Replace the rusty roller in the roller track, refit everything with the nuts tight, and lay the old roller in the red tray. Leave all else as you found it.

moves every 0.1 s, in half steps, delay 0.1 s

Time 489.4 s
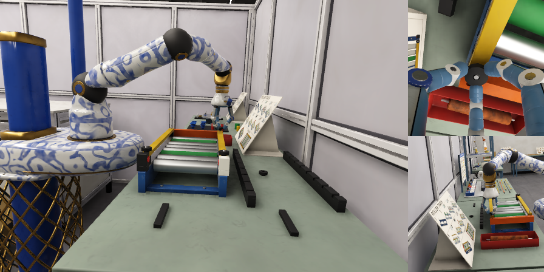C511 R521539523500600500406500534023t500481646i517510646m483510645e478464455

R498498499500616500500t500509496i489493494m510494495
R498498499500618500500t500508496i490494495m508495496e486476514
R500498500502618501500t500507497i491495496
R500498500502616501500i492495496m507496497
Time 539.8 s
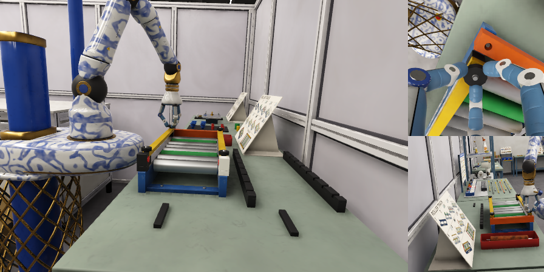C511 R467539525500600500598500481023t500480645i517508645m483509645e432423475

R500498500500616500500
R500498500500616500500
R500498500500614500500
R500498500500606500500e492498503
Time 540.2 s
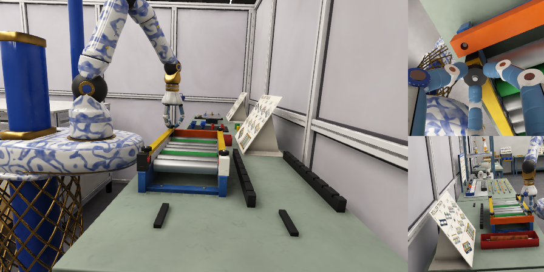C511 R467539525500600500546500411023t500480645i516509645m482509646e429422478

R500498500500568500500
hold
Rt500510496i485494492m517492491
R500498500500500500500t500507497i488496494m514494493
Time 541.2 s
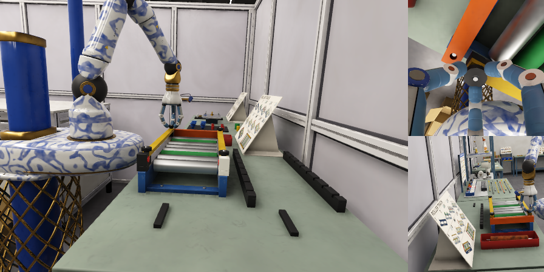C511 R467539525500600500498500400027t500479645i518511646m480510646e428422478

R500500500501404498500t500496499i503502499m497502499
R501500498500386500500t500497500
R500500500500384500500t500499500
R500500500500384500500t500499501i503501501m498502501
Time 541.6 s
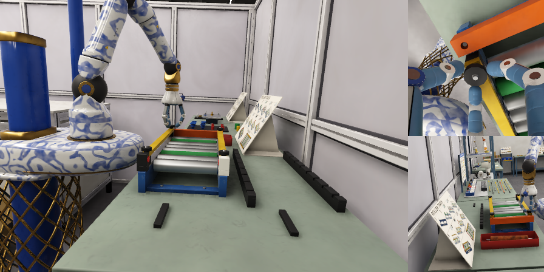C511 R467539525500600500563500422033t500475645i520512645m478512645e429422477

R500500500500382500500t500498501i503501501e519504484
R500500500500384500500
R501500498500384500500t500498501i502501501
R500498500500384500500
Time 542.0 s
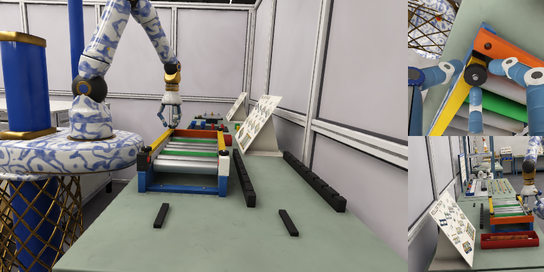C511 R467539525500600500600500500037t500473646i523513646m476513646e433423474

R500500500500382500500e524508477
R500500500501384498500
R500500500501384498500
R498500499500382500500e533516472
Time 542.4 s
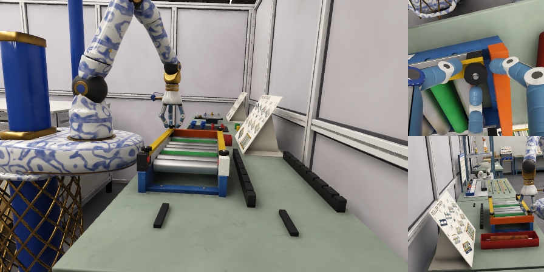C511 R467539525500600500562500578039t500472646i524514646m476513646e437424470

R500500500498382499500
R502498501500384500500
R498500499500384500500e545526464
R500500500501382498500
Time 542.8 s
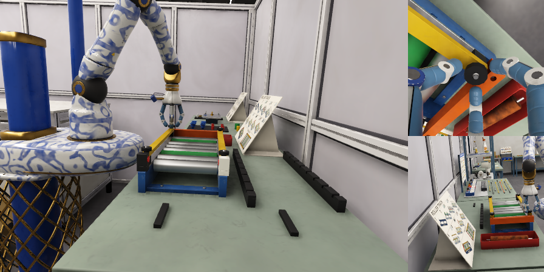C511 R466539525500600500477500597039t500472646i524514646m476513646e444428464

R500500500501384498500
R498500499498386499500
R500500500498386499500e549544468
R500500500501384498500
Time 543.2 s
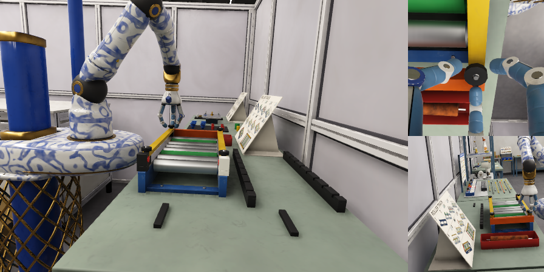C511 R466539525500600500410500543039t500472646i524514646m476513646e454435456

R500500500501384498500
R498500499498384499500
R500500500498386499500
R500500500501384498500e541554480
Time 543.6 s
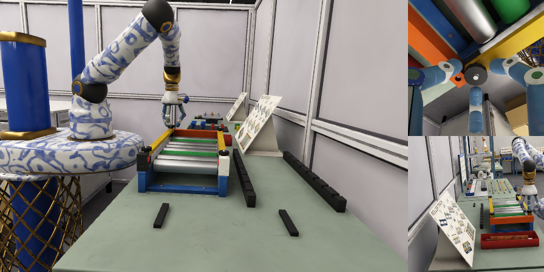C511 R466539525500600500410500457039t500472646i524514646m476513646e464446450

R501500498501392498500
R501500498500432500500
hold
hold
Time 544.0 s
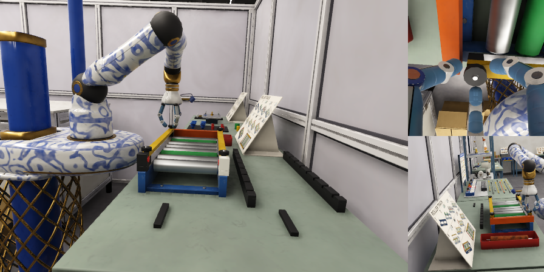C511 R466539525500600500453500412039t500472646i524514646m476513646e471455446

hold
Rt500502500i498499500m502499500
R499500502500502500500t500505500i496498500m504498500
hold
R500500500500502500500t500505500i496498500m504498500
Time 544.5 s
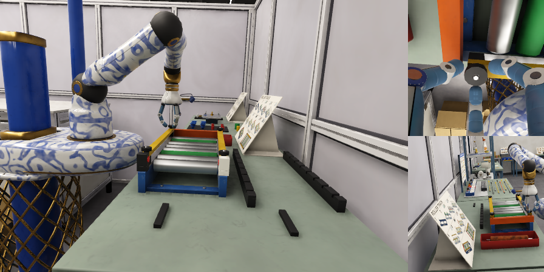C511 R466539525500600500452500412034t500475646i522513647m478512646e471455446

Rt500502499i497498499m503499499
R500500500500510500500t500507497i491495496m509495496
R500500500500552500500t500501499i498499499m502499499
R500498500500596500500t500506498i493496497m507496497
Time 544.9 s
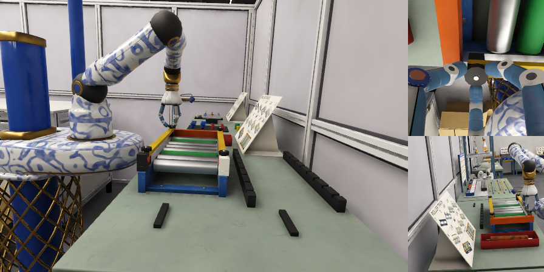C511 R466540525500600500444500417025t500479645i518510645m482511646e471455447

R500498500500612500500t500509497i488494495m512492495e466454514
R500498500499616502500t500513495i484492492m516490492
R500498500501616503500t500514494i482491491m517489491
R500498500500618500500i482490490m517489490
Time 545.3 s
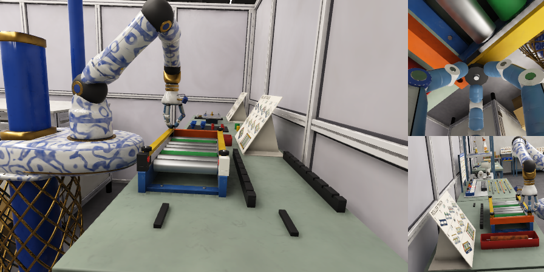C511 R466539525500600500401500487023t500481645i517510645m483510646e464445450

R500498500500616500500
R500498500500616500500i483491491m516491491e456460528
R500498500501616503500t500512494
R500498500501618503500m515491492
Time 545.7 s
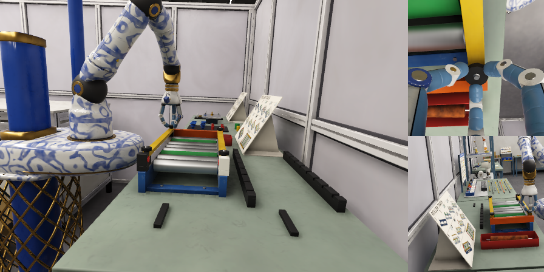C511 R467539525500600500428501569023t500481645i517509645m483509645e454435457

R500498500500616500500i483492492
R499498502500616500500t500512495i483492491
R499498502500616500500
R500498500500616500500e470484527
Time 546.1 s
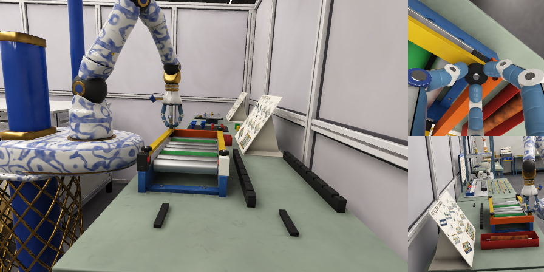C511 R466539525500600500508500600023t500480646i517509645m483509645e443428464

R500498500502618501500
R500500500502618501500
R500498500500616500500i484492492m515493492
R502498501500616500500
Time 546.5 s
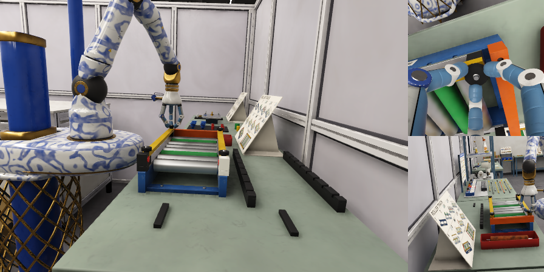C511 R466539525500600500583500556023t500480646i517510645m483509646e437424470

R502498501502618501500t500511495i485493493m514493493
R502498501502616501500i486493493m513493493
R502498501500616500500
R502498501500616500500t500511495m513494494
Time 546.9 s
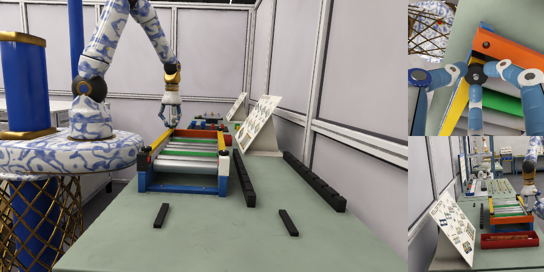C511 R466539525500600500595500470023t500480646i517509646m483509646e432423475

R502498501500616500500i487494493
R502498501500616500500e493498506
R502498501500616500500
R503498499500608500500t500510496i488493494
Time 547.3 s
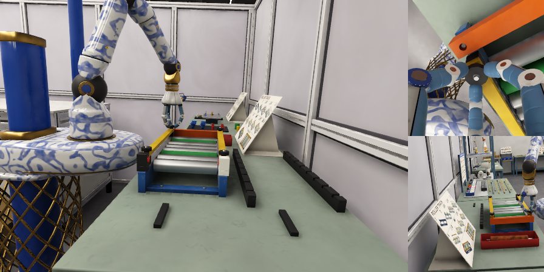C511 R466539525500600500536500407023t500480646i517510646m483510646e429422477

R502498501500566500500m513494494
R503498499500522500500t500509496
Rm512493494
Rt500508496i490494494m511494494
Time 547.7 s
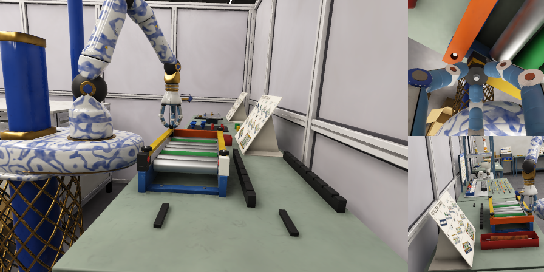C511 R466539525500600500496500400023t500481646i517510646m482510646e428422478

Rt500506497i492496496m508496496
Rt500502499i497498499m503499499
R501498498500496500500t500499500i501500500m500501500
Rt500499500i501500500m499501500
R500500500498488499500t500498500i502501500m499501500
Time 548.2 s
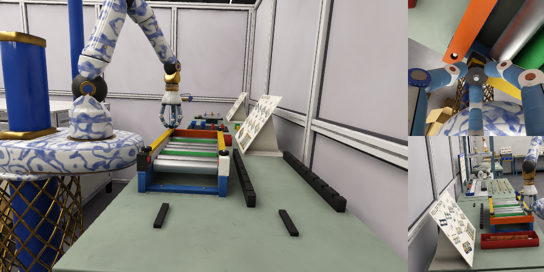C511 R467539525500600501497501400026t500479646i517511646m481511646e428422478

R500500500498450499500t500498500i502501500m499501500
R501500498500410500500t500495500i505503500m496503500
R501500498500394500500t500495500
R500500500500390500500
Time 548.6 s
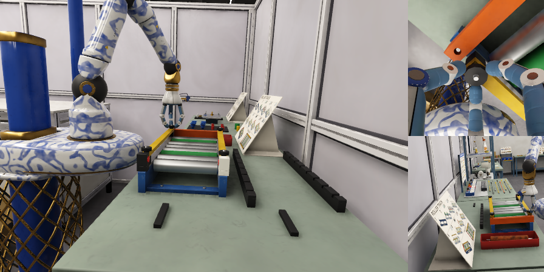C511 R467539525500600500532500405031t500477646i520512646m479512647e429422478

R500500500500390500500i502501501
R500500500500390500500t500499501e517504485
R500500500500390500500
R500500500500392500500i501500500
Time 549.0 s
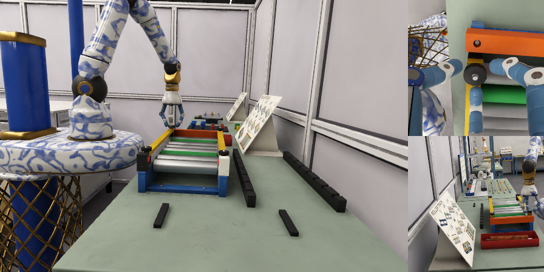C511 R467539525500600500592500462039t500473646i523514647m476514647e431423475

R500500500500390500500
R500500500500392500500
R500500500500392500500e524508477
R500500500500390500500
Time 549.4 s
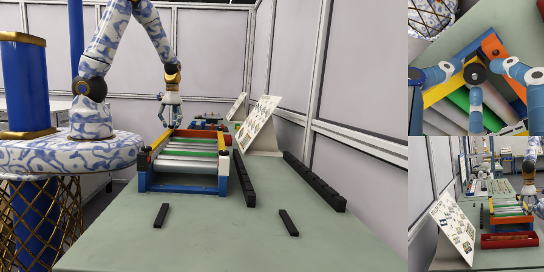C511 R467539525500600500591500542040t500472647i524514647m476514647e435424472

R500500500500390500500
R500500500501390498500
R500500500501390498500e534518469
R498500499500390500500
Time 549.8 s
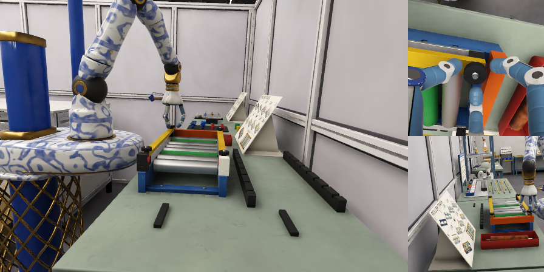C511 R467539525500600500529500596040t500472647i524514647m476514647e440426467

R501500498498392499500
R500500500498390499500
R500500500500390500500
R500500500500400500500e543534468
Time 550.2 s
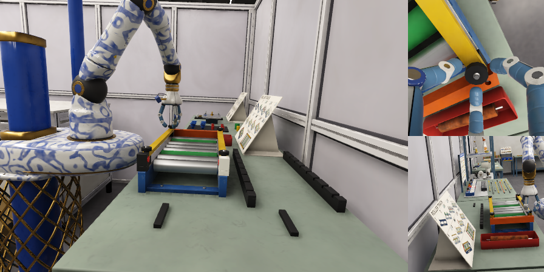C511 R467539525500600499447500585040t500472647i524514647m476514647e449431460

R500500500501438498500
R500500500501478498500
hold
hold
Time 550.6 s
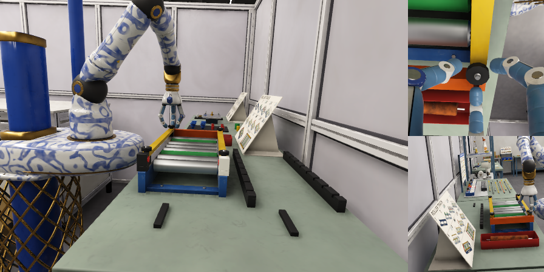C511 R467539525500600500413500550040t500472647i524514647m476514647e455436455

Rt500504500i497499500m502499500
R499500497500502500500t500506500i495498500m504497500
R499500497500504500500t500506500
R498500499t500506500i496497500m504497500
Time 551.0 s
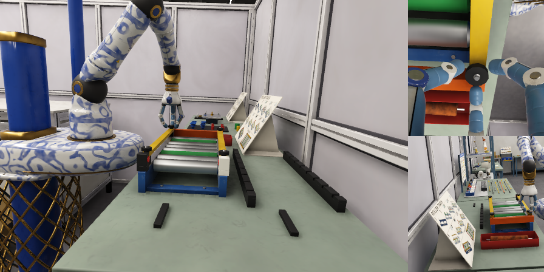C511 R467540525500600500414500550033t500477647i522513647m478513647e455436455

R500500500499502502500i496497500m505498500
R500500500499510502500t500504498i495497498m505498498
R500500500500548500500t500512495i486492493m515492493
R500500500500588500500t500518490i478487486m522487486
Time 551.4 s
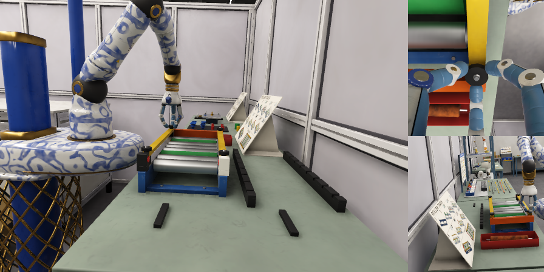C511 R467540525500600500419500558026t500481647i519510647m481512647e455436456

R498500499500606500500t500516492i480489488m519487488
R500498500500610500500t500515493i481490490m517487490
R500498500500610500500t500515492i481490489m517486489e463476528
R500498500502610501500t500517492i479489488m519485488
